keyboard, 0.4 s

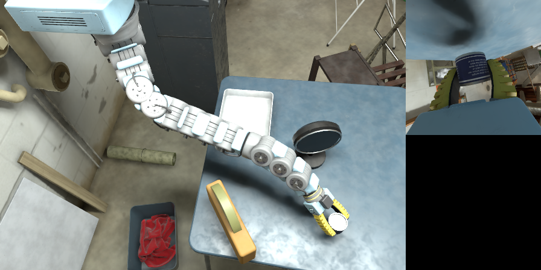R 327 1107 296, 57 58 -58, 71 0 70, 57. Camera 1888, -10 85 52, 99 11 0

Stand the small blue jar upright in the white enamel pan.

> a63 f1 s6 e11 x10
